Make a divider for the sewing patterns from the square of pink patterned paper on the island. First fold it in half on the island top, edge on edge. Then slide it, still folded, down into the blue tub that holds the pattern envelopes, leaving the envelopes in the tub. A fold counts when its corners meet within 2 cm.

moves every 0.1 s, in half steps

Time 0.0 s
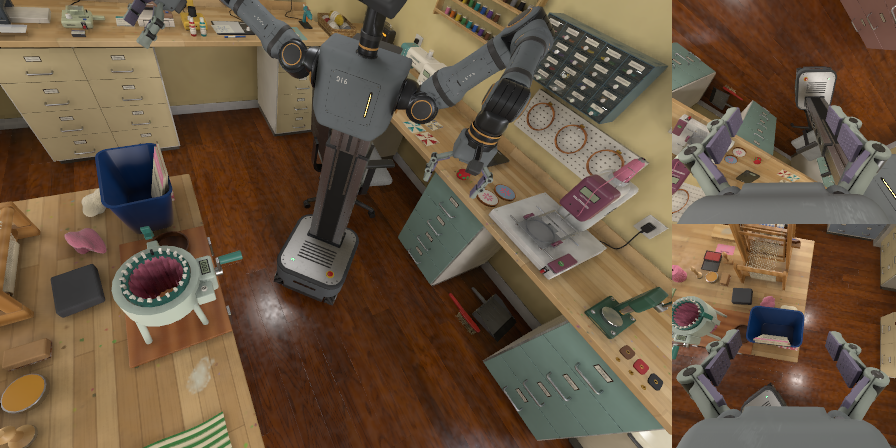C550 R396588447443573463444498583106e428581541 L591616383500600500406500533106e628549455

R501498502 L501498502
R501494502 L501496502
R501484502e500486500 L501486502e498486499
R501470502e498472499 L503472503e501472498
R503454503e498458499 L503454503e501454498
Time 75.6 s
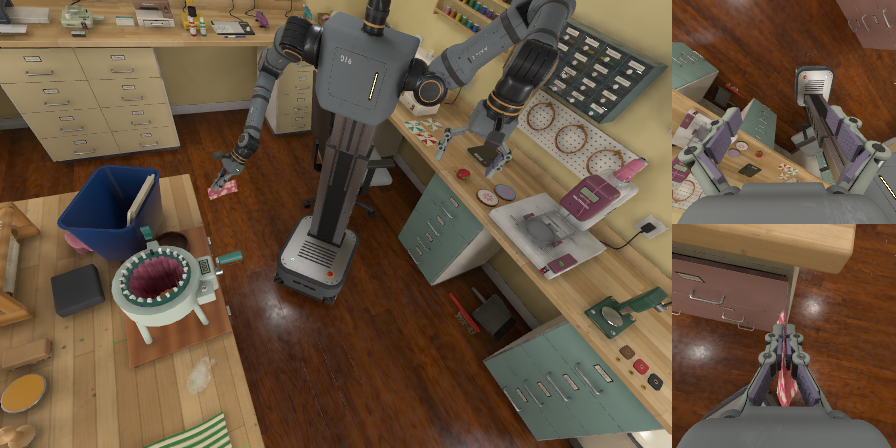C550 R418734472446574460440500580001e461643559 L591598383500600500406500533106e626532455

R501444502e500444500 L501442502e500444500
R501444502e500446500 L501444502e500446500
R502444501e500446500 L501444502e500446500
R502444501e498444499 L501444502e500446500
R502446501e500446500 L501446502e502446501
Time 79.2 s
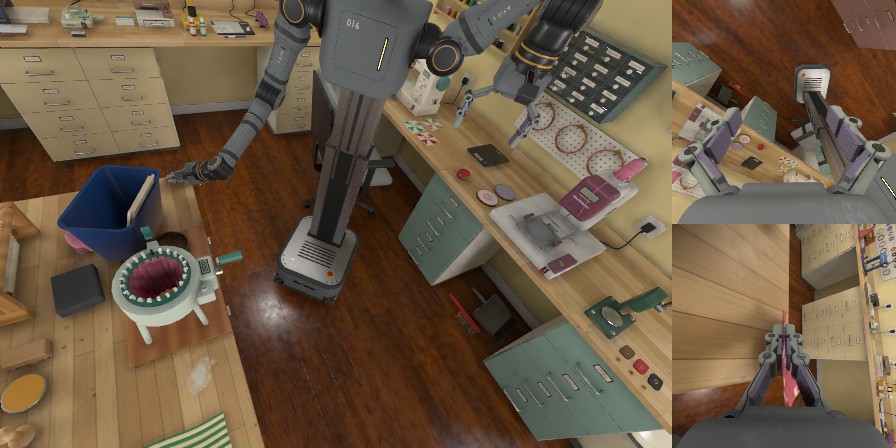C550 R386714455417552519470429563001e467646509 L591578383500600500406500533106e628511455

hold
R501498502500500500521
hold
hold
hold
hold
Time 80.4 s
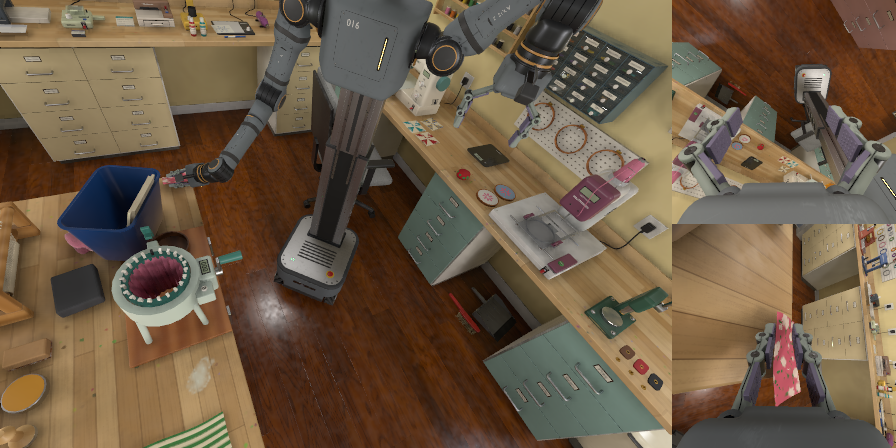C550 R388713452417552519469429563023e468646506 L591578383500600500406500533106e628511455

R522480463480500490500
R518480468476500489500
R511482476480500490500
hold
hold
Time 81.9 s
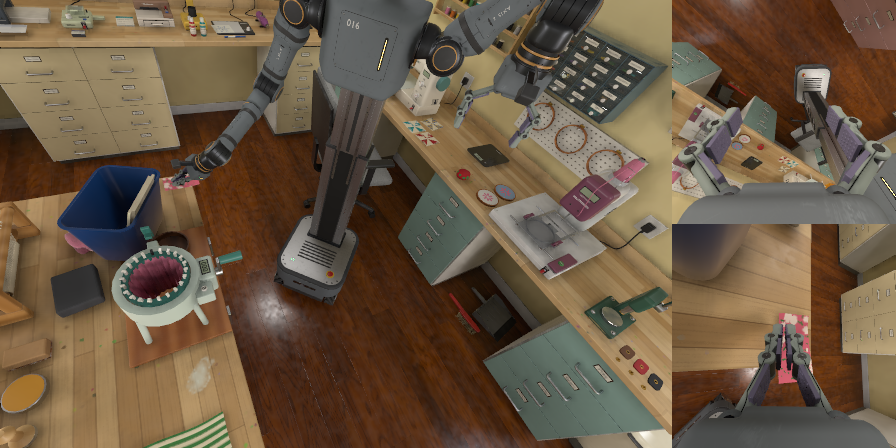C550 R393709449430572502460459582000e463643519 L591578383500600500406500533106e628511455

R516494528463504464500
R516494528463504464500
R516492528465506464500
R517492526464506466500
R515510526471504472500
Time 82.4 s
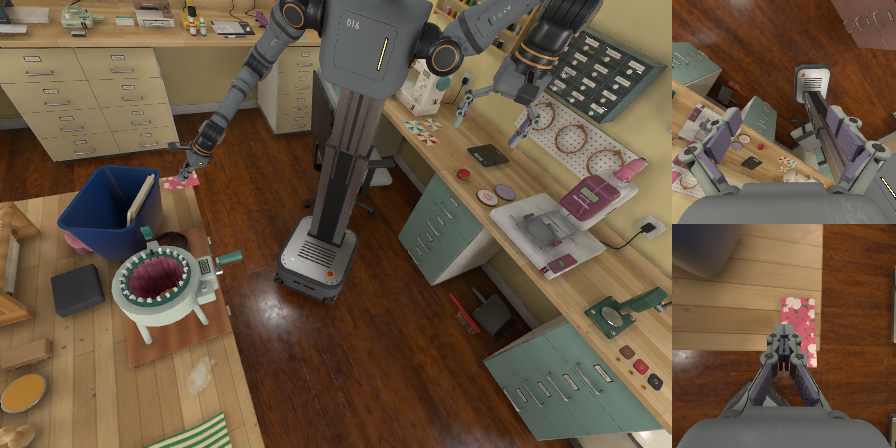C550 R396709454448584485456489589000e451632535 L591578383500600500406500533106e627511455

R511538524
R508550521
R504548514
R502538507
R501532502
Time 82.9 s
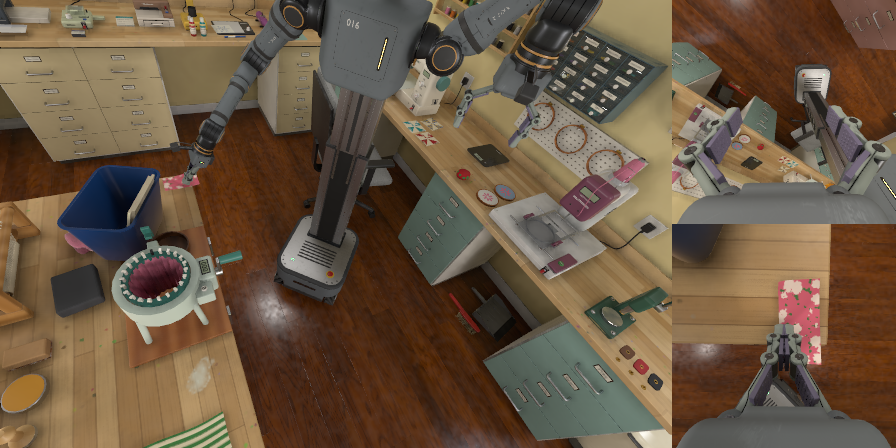C550 R397716457455586478457500590000e451631538 L591578383500600500406500533106e627511455

R501524502
hold
hold
hold
R501498502
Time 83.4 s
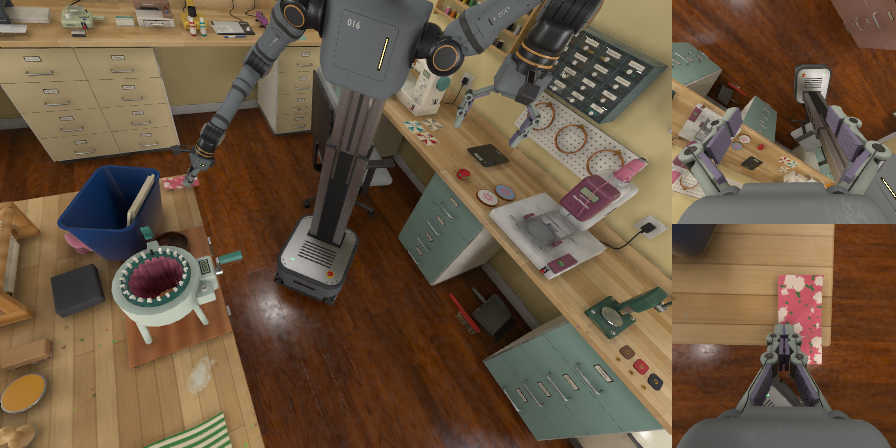C550 R397718457454586478456500590000e452633536 L591578383500600500406500533106e627511455

R501484502
R501456504
R499422502
R501422502
R503444503
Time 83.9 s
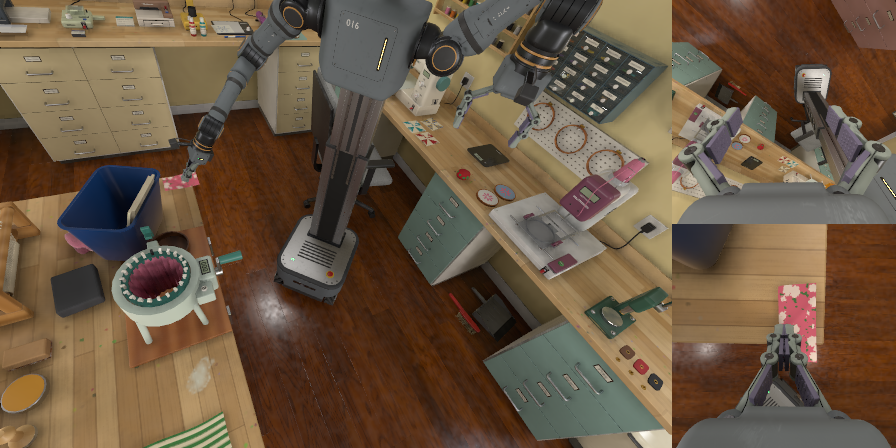C550 R397710457454586478456500590000e446627540 L591578383500600500406500533106e627511455

hold
hold
hold
hold
hold
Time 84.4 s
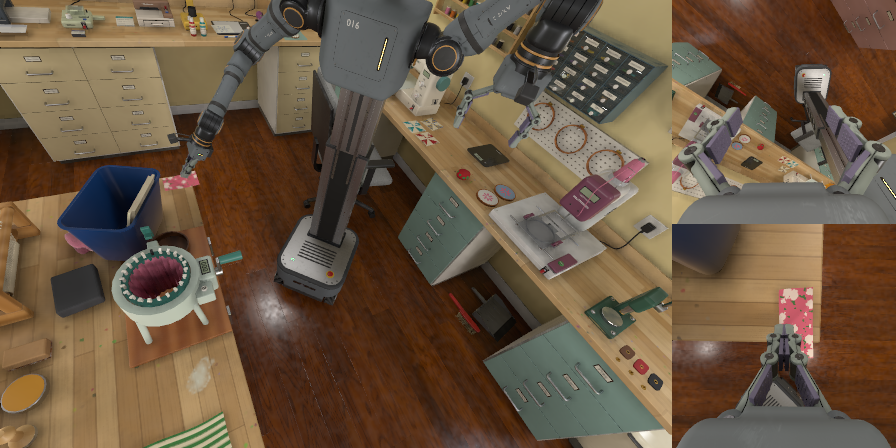C550 R397707457455586478457500590000e444624541 L591578383500600500406500533106e627511455

hold
hold
R503498503
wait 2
R501498502
hold
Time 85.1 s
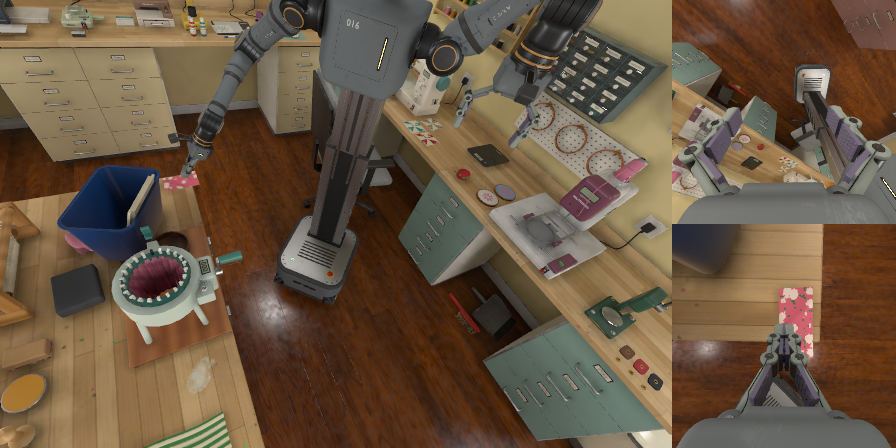C550 R398707458455586478457500590000e444624541 L591578383500600500406500533106e627511455

hold
R501528502
R501558502
R501572502
R504564501
R504540501500500500500
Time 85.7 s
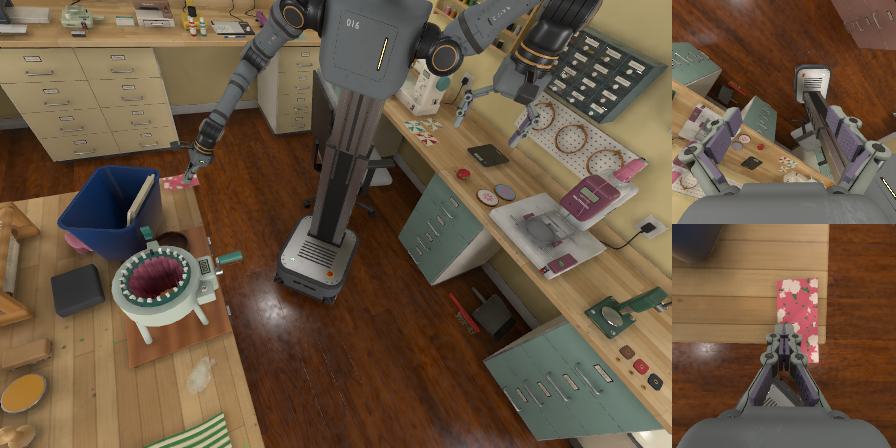C550 R397716458455586478457500590000e450631538 L591578383500600500406500533106e627511455

R500520500
R487506496
R472502489
R458502481
R454502480
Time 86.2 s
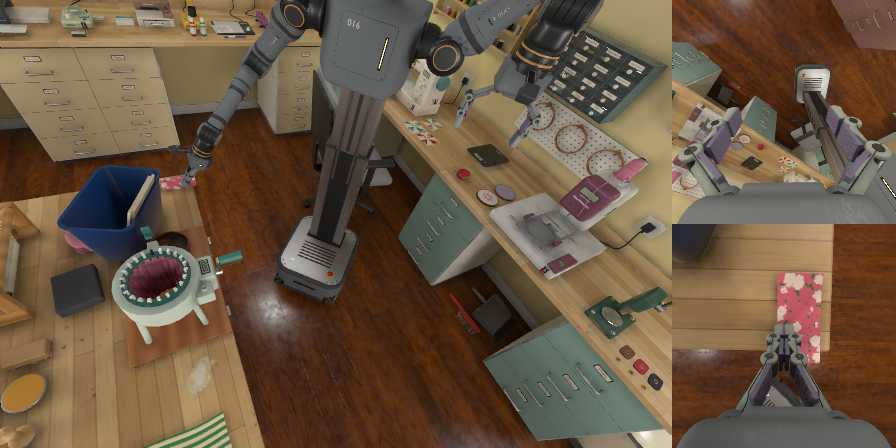C550 R395718456455586478457500590000e451633535 L591578383500600500406500533106e627511455

R465502485
R480496492
R490474499
R496450501
R503440505
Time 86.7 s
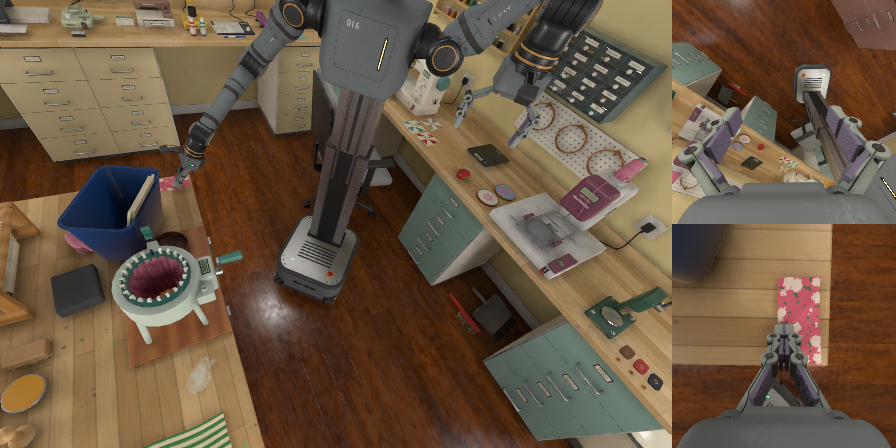C550 R390716454455587478457500590000e448632533 L591578383500600500406500533106e627511455

R516450509
R533472516
R544494522
R540518521
R525536514
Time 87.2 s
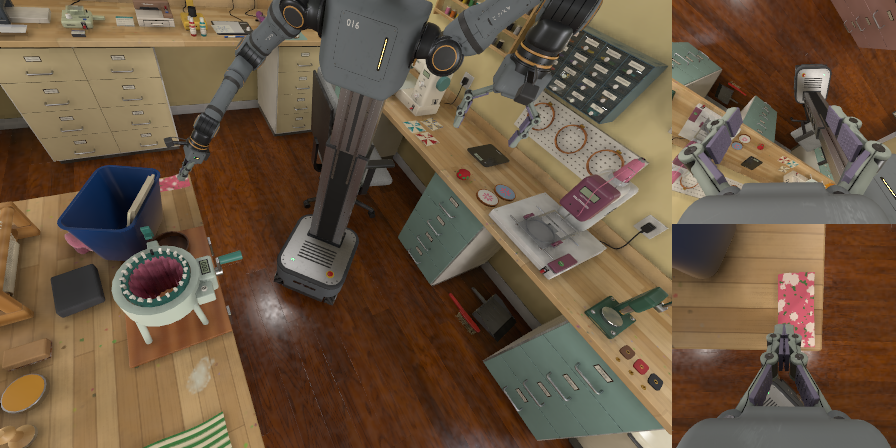C550 R395711457455586478457500590000e446627539 L591578383500600500406500533106e627511455

R513548506
R506550502
R502538501
hold
hold
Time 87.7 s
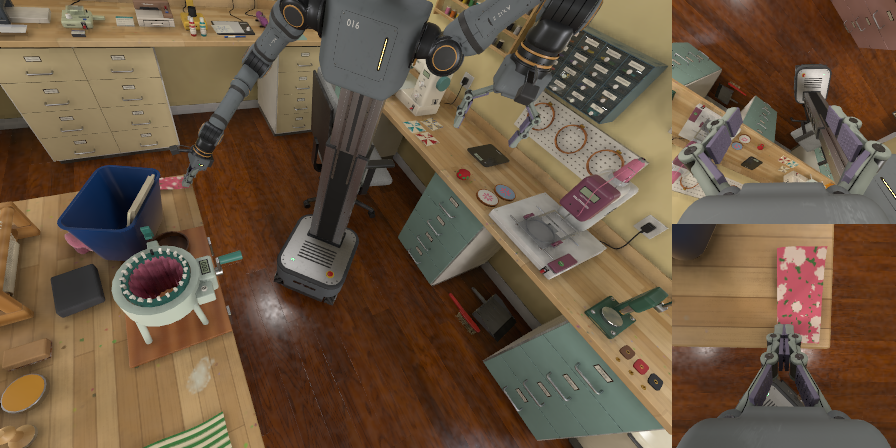C550 R397718457455586478457500590000e452633536 L591578383500600500406500533106e627511455

R501504504
R501492504
R501476504
R499444502
R499418502
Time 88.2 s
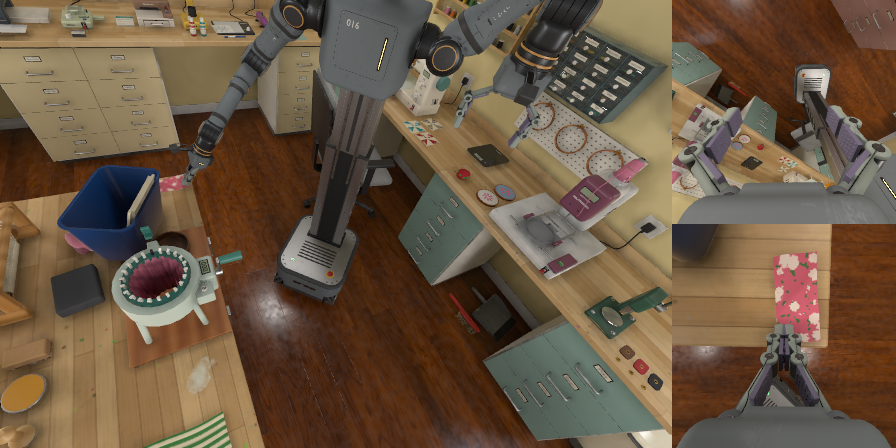C550 R396716457455586478457500590000e450631538 L591578383500600500406500533106e627511455

R502428501
R504454501
hold
hold
hold
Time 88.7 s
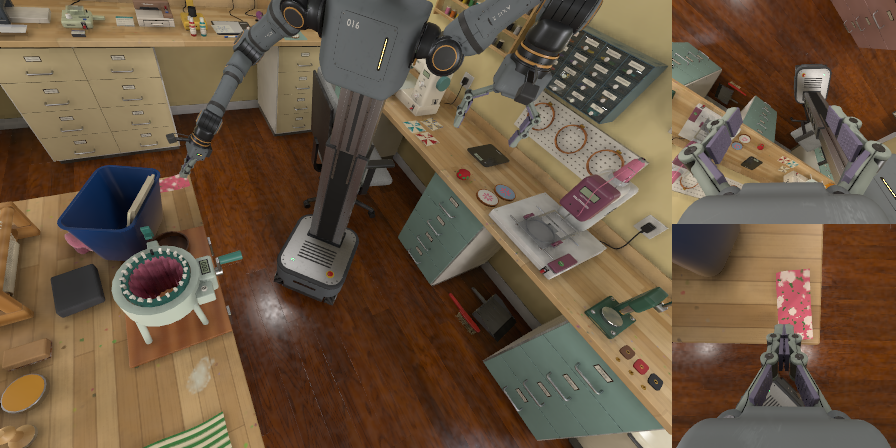C550 R397707457455587478457500590000e444624541 L591578383500600500406500533106e627511455

hold
R487500502506500487500
R473504500513500472500
R459506498518500462500
R456506495519500458519
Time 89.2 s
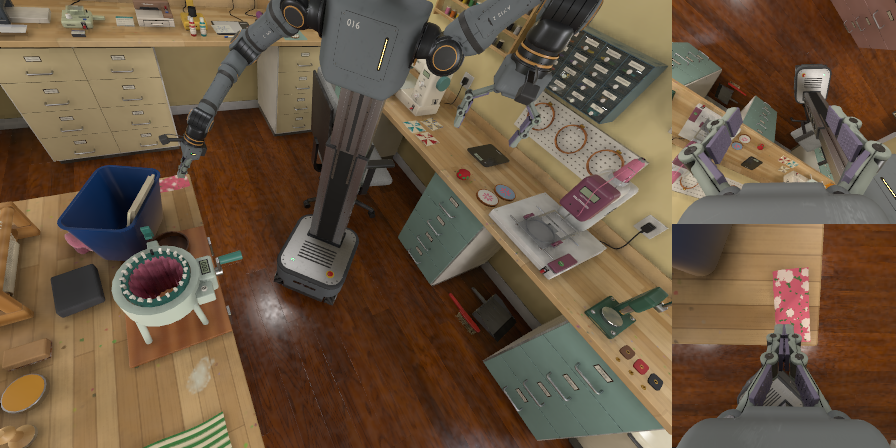C550 R393708457464592483457500590000e440623537 L591578383500600500406500533106e627511455

R456506493522500456500
R456506493522500456525
R460508494519500458500
R466512494516500461500
R478526497513500472500
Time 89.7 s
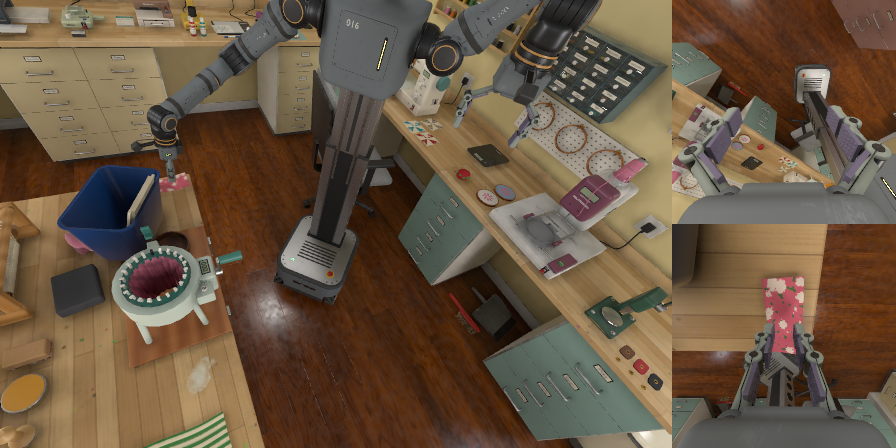C550 R384710456492600496457500590025e436627519 L591578383500600500406500533106e628511455

R488538498508500481500
R498546499
R502544501
R504532501
hold
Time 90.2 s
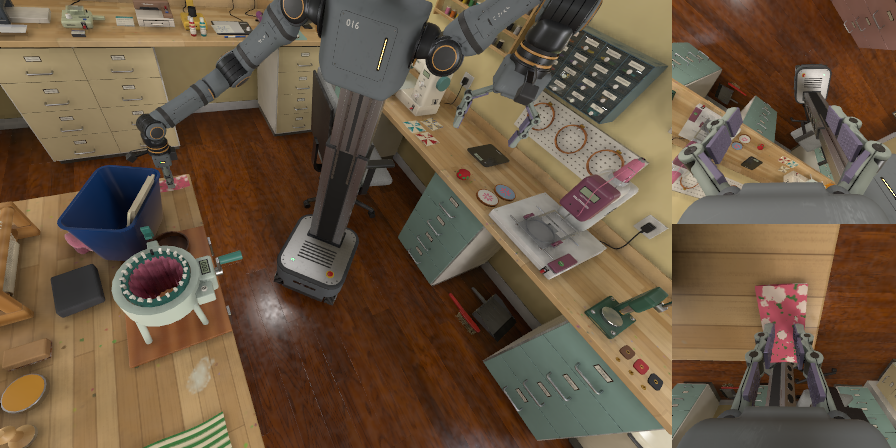C550 R383718455501600500457501590025e437629507 L591578383500600500406500533106e628511455

R507506496
R514500490
R518500482
R520500481500502500500
R515500486500514500500
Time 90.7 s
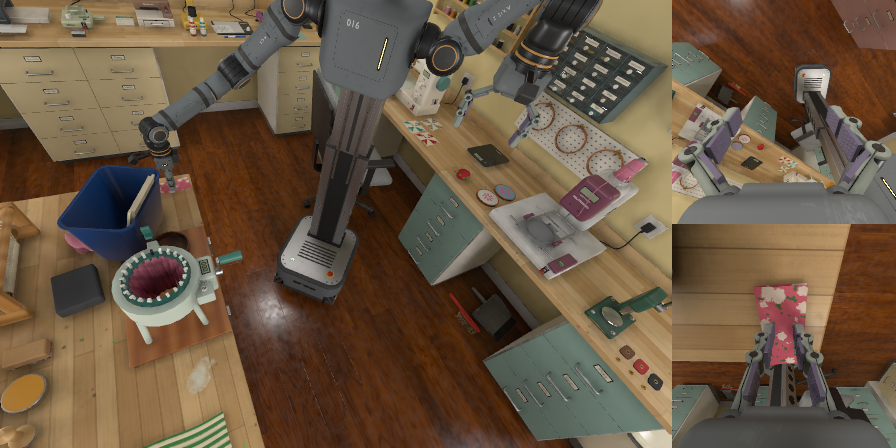C550 R385719453500600500457500590025e438630506 L591578383500600500406500533106e628511455

R511500493500532500500
R507500498500558500500
R504500501500582500500
R504500501500608500500
R501500502500626500500
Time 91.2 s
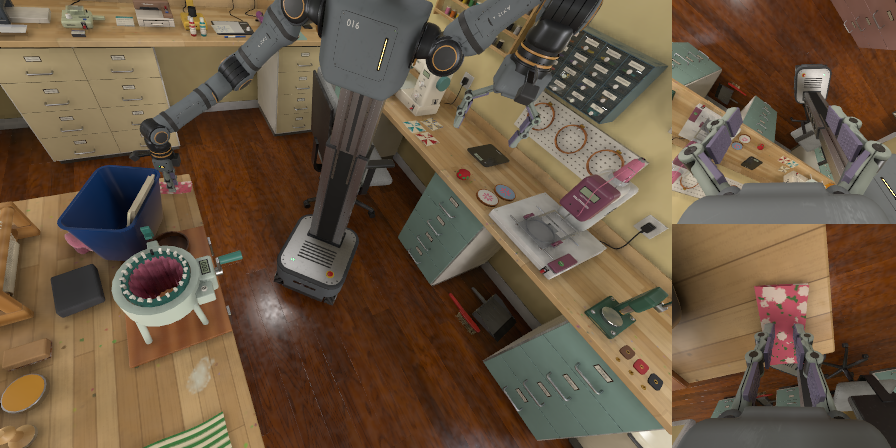C550 R386719452500600500494500600025e439631506 L591578383500600500406500533106e628511455

R502500501500640500500
R501500502500646500500
R501500502500650500500
R501500502500650500500
R501500502500650500500
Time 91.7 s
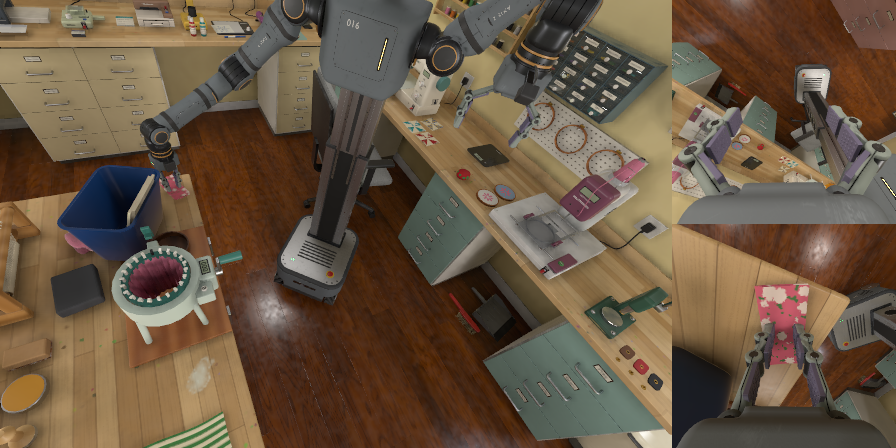C550 R386719452500600500578500563025e439631506 L591578383500600500406500533106e628511455

R501500502500650500500
R502500501500652500500
R502500501500652500500
R502500501500650500500
R501500502500644500500
